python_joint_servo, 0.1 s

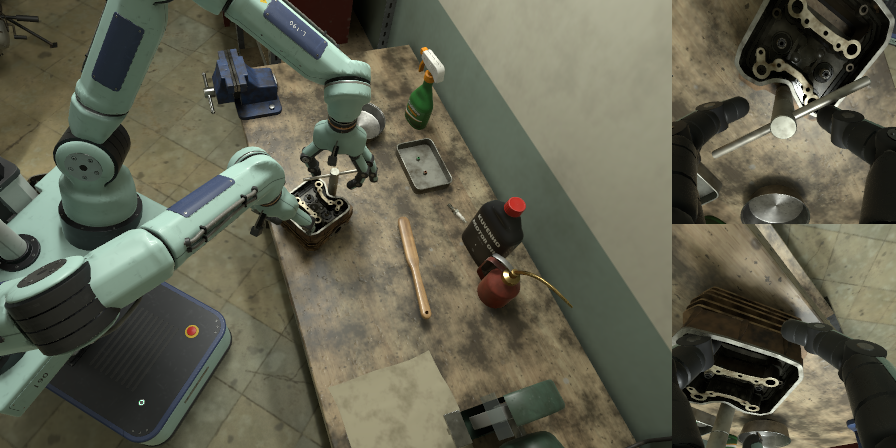R joints -32 67 39 80 -65 62 -114, 422 362 73, -1 31 -95, -100 -4 -1, 88, tips 0 -72 176, 15 6 175, -15 70 178. L joints 29 14 5 102 -42 68 -13, 488 494 130, 0 0 -100, -95 -31 0, 89, tips 0 44 176, 15 -43 178, -15 -94 177. Torso joints 503. Camera 714 -98 988, -16 48 -86, 89 46 9
right.servo_j([-0.552, 1.162, 0.686, 1.397, -1.134, 1.083, -1.990])
right.gripper.move(0.088)
right.move_thumb(0.000, -0.072, 0.176)
right.move_index(0.015, 0.006, 0.175)
right.move_middle(-0.015, 0.070, 0.178)
left.servo_j([0.500, 0.246, 0.093, 1.781, -0.731, 1.185, -0.222])
left.gripper.move(0.089)
left.move_thumb(0.000, 0.044, 0.176)
left.move_index(0.015, -0.043, 0.178)
left.move_middle(-0.015, -0.094, 0.177)
torso.move(0.503)

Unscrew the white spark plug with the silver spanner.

right.servo_j([-0.577, 1.161, 0.661, 1.393, -1.132, 1.069, -1.887])
right.move_middle(-0.015, 0.071, 0.178)
left.servo_j([0.487, 0.245, 0.077, 1.780, -0.726, 1.185, -0.114])
left.move_middle(-0.015, -0.094, 0.176)
